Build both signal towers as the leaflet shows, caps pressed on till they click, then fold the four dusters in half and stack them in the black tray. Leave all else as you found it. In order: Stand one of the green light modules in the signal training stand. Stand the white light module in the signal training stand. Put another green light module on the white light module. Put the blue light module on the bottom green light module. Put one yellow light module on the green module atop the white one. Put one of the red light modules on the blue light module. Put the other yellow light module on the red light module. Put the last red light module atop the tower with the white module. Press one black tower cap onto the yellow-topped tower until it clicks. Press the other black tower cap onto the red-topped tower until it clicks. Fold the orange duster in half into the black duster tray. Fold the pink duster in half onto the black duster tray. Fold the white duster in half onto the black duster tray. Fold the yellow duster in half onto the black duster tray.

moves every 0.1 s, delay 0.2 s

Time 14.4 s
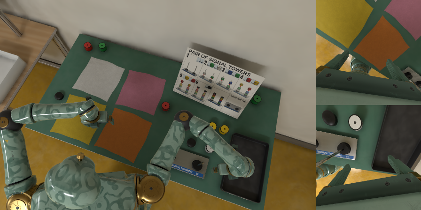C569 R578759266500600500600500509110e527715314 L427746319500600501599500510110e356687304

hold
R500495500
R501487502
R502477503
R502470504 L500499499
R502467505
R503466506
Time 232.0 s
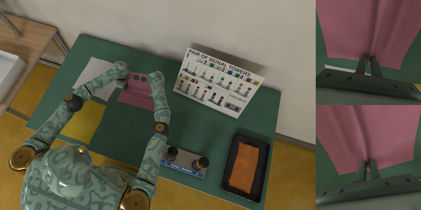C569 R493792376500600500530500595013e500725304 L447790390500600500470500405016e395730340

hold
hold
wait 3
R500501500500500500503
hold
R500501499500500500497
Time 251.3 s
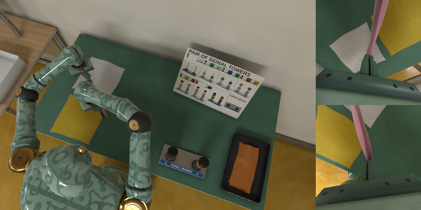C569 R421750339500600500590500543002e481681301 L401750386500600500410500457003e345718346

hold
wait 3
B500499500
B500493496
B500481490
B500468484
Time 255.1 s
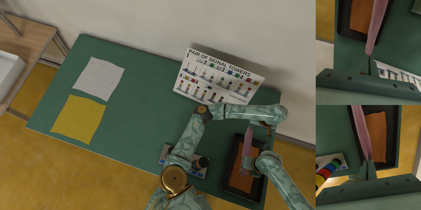C569 R603751266500600500596500472003e622681199 L620750314500600500404500528003e548718322

B502495493
hold
hold
hold
hold
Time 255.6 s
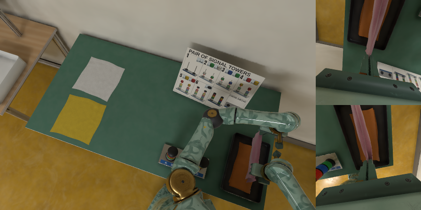C569 R609750260500600500595500469003e626681191 L628750308500600500405500531003e560718318

hold
hold
hold
hold
hold
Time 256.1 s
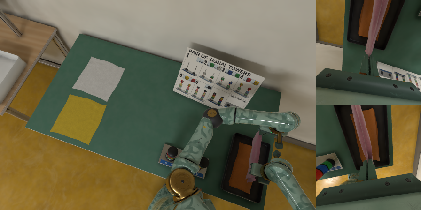C569 R609750260500600500595500469003e626681191 L628750308500600500405500531003e559718318

hold
hold
hold
hold
hold
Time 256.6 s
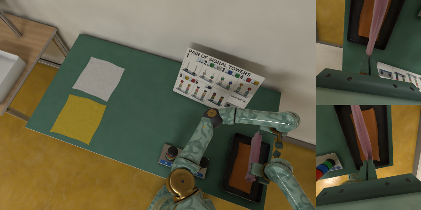C569 R609751261500600500595500469003e626681191 L628750308500600500405500531003e559718318

hold
hold
hold
hold
hold
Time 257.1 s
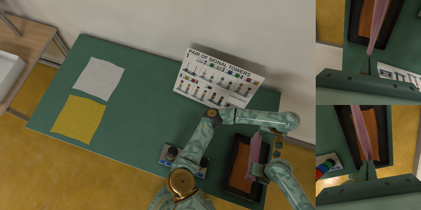C569 R609751261500600500595500469003e626681191 L628750308500600500405500531003e559718318

hold
hold
hold
hold
hold
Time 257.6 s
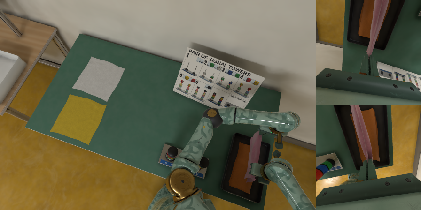C569 R609750260500600500595500469003e626681191 L628750308500600500405500531003e559718318

hold
R496500498 L496500498
R491501496 L492501496
R486501494500501500500 L487501494500501500500
R483502493 L484501492
R480502492500501500500 L482502490
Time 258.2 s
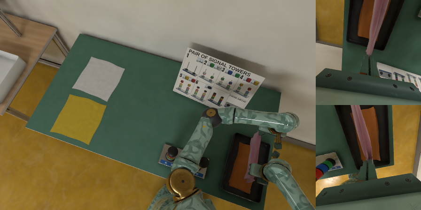C569 R607751260500600500595500469003e626681191 L627750307501600500405500531003e558718319

R478503490 L480503489499502501500
R479504490500502500500 L480503490
R481505491 L482505491
R485507494500501501500 L486507493
R490508496 L491508495500501500500
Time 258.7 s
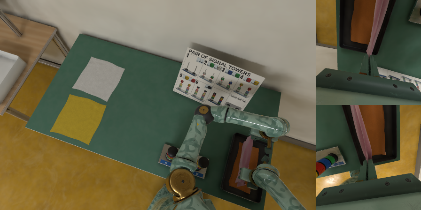C569 R597753255501600500594499466003e624678190 L617752302500600500406500534003e550718323

R495509497 L496509497
R498509499 L499509499
R501510499 L501510499
R504511498 L503511498
R505512498501500501500 L504512497500500501500
